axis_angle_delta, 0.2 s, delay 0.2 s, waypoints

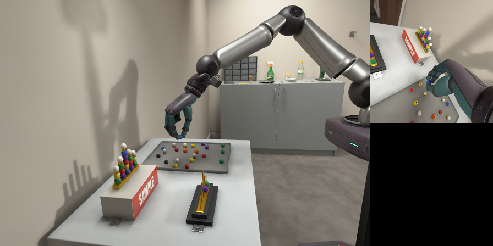R 681 6 122, 0 0 -100, 94 35 0, 6, tips 16 37 124, 23 59 125, 6 57 125, -10 42 56, -22 41 51. Base. Camera 691 768 365, -3 -96 -26, -100 5 -5

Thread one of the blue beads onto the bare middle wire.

position: -3.7 15.8 0.8; rotation: -0.28 0.06 0.96 0.6; gripper: 0.0; thumb: 0.0 1.1 -0.4; index: 0.0 -0.5 -0.1; middle: 0.0 -0.7 -0.3; ring: 0.0 0.1 -0.1; little: 0.0 0.1 -0.1
base: 0.0 0.0 0.0
